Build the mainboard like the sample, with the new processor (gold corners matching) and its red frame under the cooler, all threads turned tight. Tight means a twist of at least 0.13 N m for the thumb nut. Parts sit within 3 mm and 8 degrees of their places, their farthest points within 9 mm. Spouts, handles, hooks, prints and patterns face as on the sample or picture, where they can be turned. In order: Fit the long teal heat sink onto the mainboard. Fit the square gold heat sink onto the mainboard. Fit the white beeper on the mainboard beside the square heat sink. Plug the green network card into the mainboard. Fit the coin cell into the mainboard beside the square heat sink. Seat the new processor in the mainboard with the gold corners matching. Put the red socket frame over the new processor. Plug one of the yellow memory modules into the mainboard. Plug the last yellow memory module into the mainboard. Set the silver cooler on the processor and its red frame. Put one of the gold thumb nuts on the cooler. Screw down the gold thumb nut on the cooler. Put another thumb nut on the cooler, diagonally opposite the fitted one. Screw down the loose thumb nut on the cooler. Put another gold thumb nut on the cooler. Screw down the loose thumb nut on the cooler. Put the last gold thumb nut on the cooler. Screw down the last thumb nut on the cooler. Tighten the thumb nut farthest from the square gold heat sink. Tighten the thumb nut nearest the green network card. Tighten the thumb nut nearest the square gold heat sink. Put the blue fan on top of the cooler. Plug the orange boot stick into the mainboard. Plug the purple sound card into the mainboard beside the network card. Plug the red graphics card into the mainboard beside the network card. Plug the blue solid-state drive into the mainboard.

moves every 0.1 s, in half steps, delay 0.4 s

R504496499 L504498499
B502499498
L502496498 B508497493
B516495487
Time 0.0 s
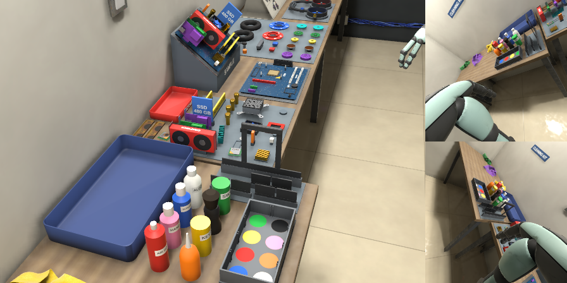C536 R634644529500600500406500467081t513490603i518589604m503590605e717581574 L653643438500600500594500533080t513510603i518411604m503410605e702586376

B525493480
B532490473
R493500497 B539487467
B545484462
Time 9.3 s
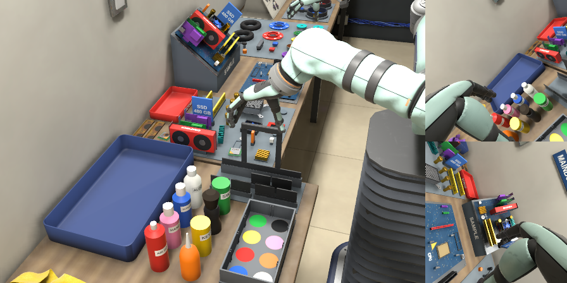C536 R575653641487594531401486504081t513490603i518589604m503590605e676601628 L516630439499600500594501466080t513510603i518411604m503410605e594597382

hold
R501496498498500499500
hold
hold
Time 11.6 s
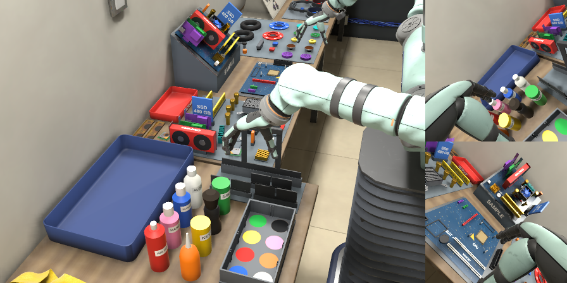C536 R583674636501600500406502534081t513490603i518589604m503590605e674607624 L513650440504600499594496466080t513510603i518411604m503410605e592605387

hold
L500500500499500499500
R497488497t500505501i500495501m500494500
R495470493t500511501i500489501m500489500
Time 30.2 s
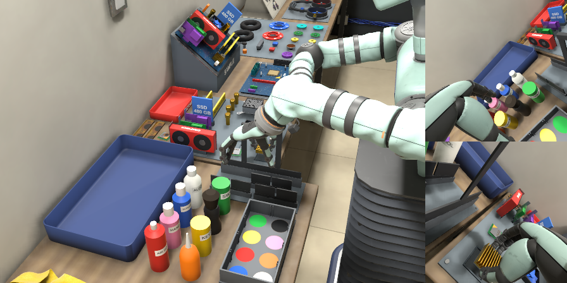C536 R528701519500600500406500534031t513517604i517561605m503561605e571662583 L512655440506600498594494466080t513510603i518411604m503410605e591610388

R539502601e562512590
R539502601e571510586
R539502601e580510581
R539502601e587506577
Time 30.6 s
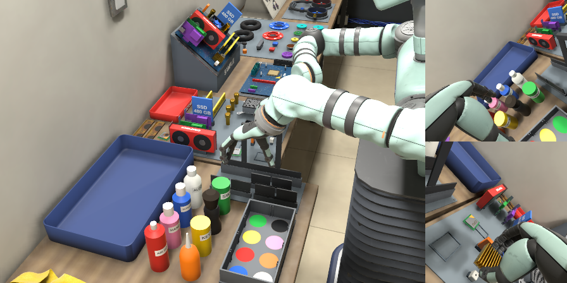C536 R534694535499600500406500534031t513518604i517561605m503561605e577657599 L512655440506600498594494466080t513510603i518411604m503410605e591610388

R539502601e595502571
R537502600
R537500600
R537502600
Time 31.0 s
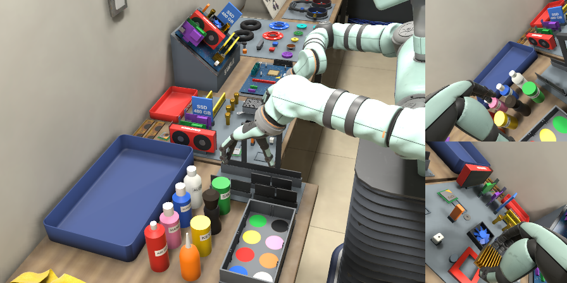C536 R542695557500600500406500534031t513518604i517561605m503561605e592660619 L512654440506600498594494466080t513510603i518411604m503410605e591610388

R537502600
R537500600
R536500596
R534504589500502500500
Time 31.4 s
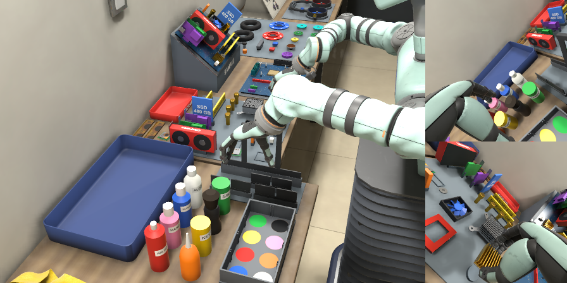C536 R550696579500600500406500534031t513518604i517561605m503561605e615658633 L512654440506600498594494466080t513510603i518411604m503410605e591610388

R525518568
R518530546
R510532522
R505526507
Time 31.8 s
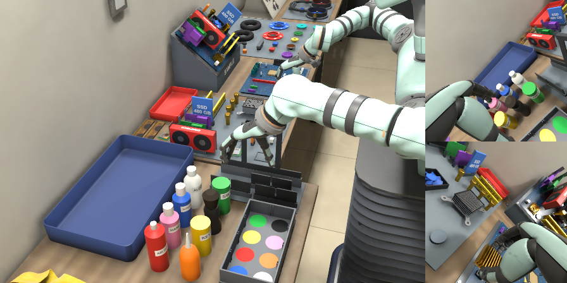C536 R558697601500600500406500534031t513518604i517561605m503561605e639649639 L512654440506600498594494466080t513510603i518411604m503410605e591610388

R503512500
hold
hold
R501498499
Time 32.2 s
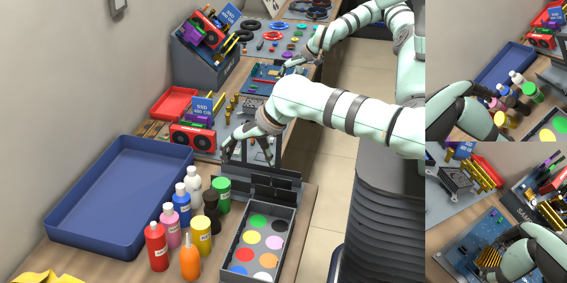C536 R562703612500600500406500534031t513518604i517561605m503561605e649644639 L512654440506600498594494466080t513510603i518411604m503410605e590610388

hold
R501500499499498499500
R500500497497498500500
R499500499497498500500
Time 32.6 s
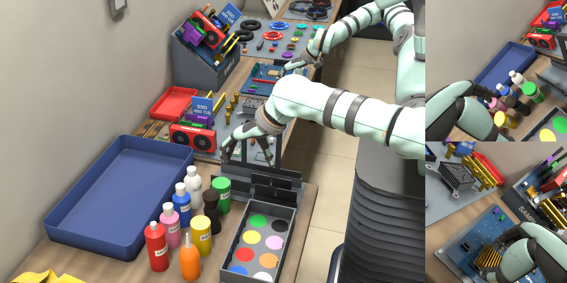C536 R562704612500600500406500534031t513518604i517561605m503561605e649645639 L512654440506600498594494466080t513510603i518411604m503410605e590610388

R500502500
R503504500
R503504500
hold
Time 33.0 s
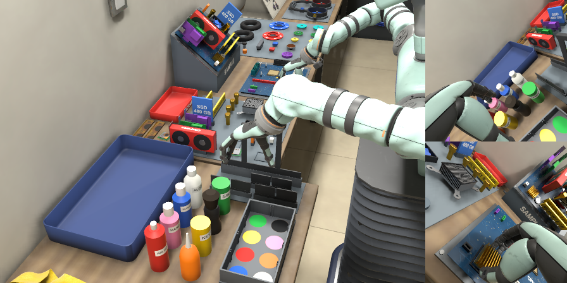C536 R562705612500600499406501533031t513518604i517561605m503561605e648646639 L512654440506600498594494466080t513510603i518411604m503410605e590610388

hold
Rt501520494i500486496m500492498
R501504499t503533487i500477492m501488496
R501508499t504541481i500472489m501484495
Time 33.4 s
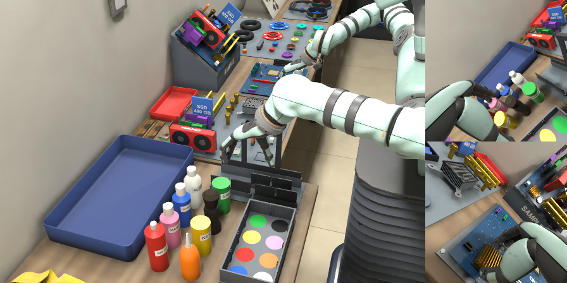C536 R562706612500600498406501533031t513517604i517561605m503561605e648646640 L512654440506600498594494466080t513510603i518411604m503410605e590610388

R503510500t505542480
R503514500i501472489
R503518503i504471489
R503522503t506542479i505472489
R503526503
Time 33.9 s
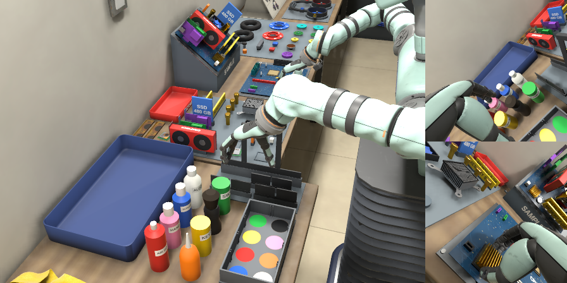C536 R562707611500600498406501533030t512518604i514560605m503560605e648647640 L512654440506600498594494466080t513510603i518411604m503410605e590610388

R501530501
R503532503
R506534502
R506534502
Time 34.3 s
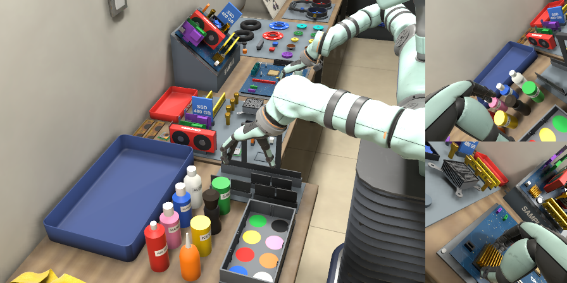C536 R562707611500600499406500533029t512519604i514560605m503560605e648648640 L513654440505600498594494466080t513510603i518411604m503410605e590610388

hold
hold
R506512502
R506498502t505534487i504478493m501489498
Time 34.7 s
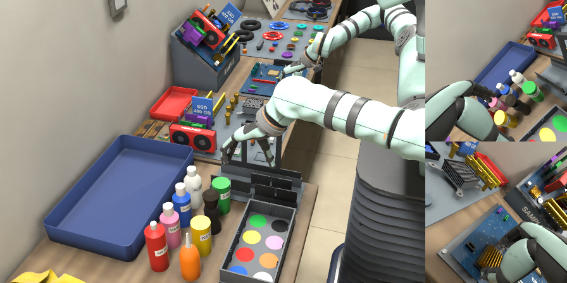C536 R561708611499600500405499533029t511517604i512559604m503559603e648649639 L513655440505600498594494466080t513510603i518411604m503410605e590610388

R503514503t501512498i502492499m500496499
R504528501t499499500i499500500m500500499
R506510500t499500500i498502500m500502500
R506486500t499499500i498502500m500503501
R503476503t500498500i499502500m500502501
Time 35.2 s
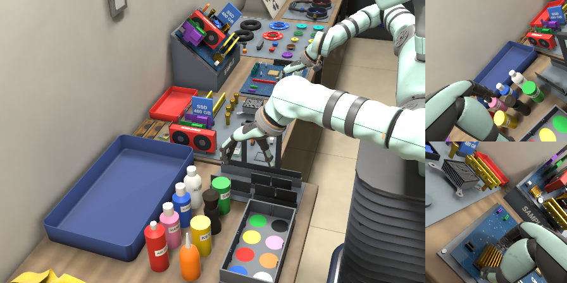C536 R561707611500600499405501533030t512517604i513559604m503560604e648648640 L512655440506600498594494466080t513510603i518411604m503410605e590610388

R504474501501500501500t502509499i504498500m501501501
R506478500t504527493i505487498m501495500
R504482498t505540484i504477493m501489498
Rt505541480i502471489m501486495
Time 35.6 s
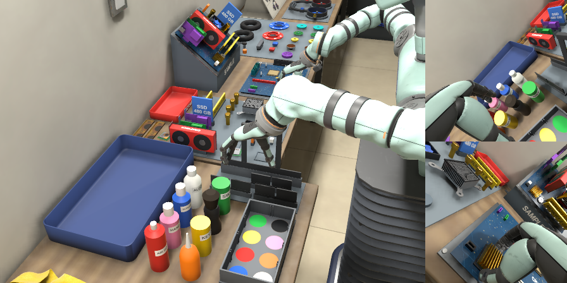C536 R561707611500600499406501533035t511515604i512562604m503562603e648648640 L512655440506600498594494466080t513510603i518411604m503410605e590610388

Ri500469488m501485495
Ri500468488
Rm500484495
Ri500469488
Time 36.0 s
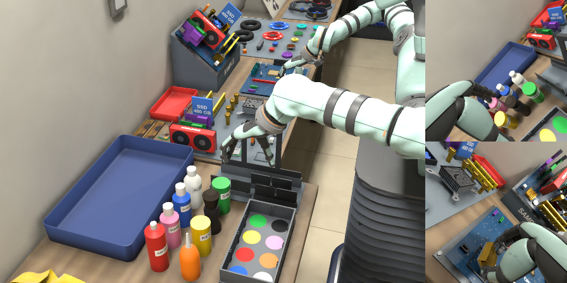C536 R562703612500600499406500533029t512521604i517563605m503562604e649644639 L513654440505600498594494466080t513510603i518411604m503410605e591610388

hold
Rt507540480
hold
hold
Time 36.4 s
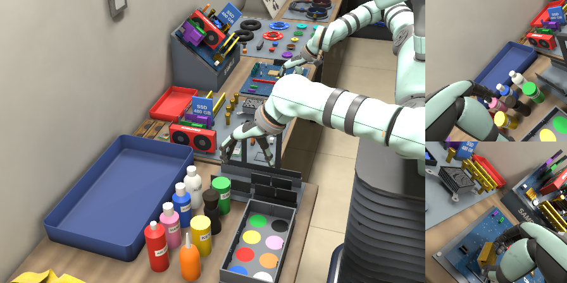C536 R562703612500600499406500533029t512521604i517562605m504561605e649644639 L512654440506600498594494466080t513510603i518411604m503410605e590610388

hold
R501500499
hold
hold
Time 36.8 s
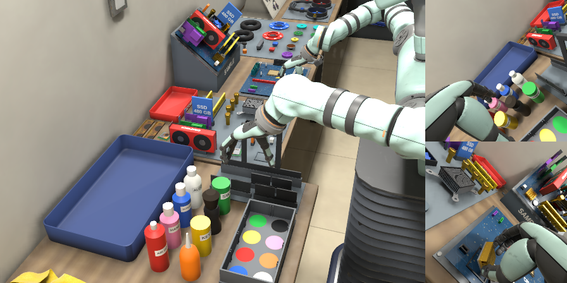C536 R562703612500600499406500533029t512520604i518562605m503561605e649644639 L512654440506600498594494466080t513510603i518411604m503410605e590610388

hold
hold
hold
R501498499
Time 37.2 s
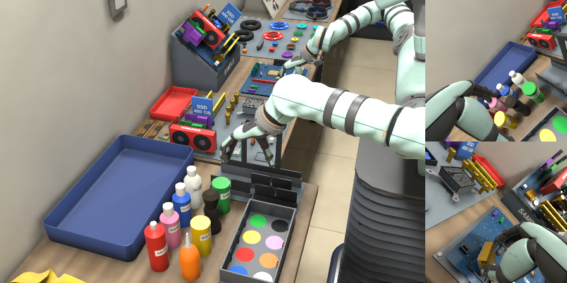C536 R562703612500600499406500533029t513520604i518562605m503561605e649645639 L512654440506600498594494466080t513510603i518411604m503410605e590610388

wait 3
R503500500503500500500t507539480m502485494
R503504500
R503506500
R501506501
R501510501t505539481m500486495
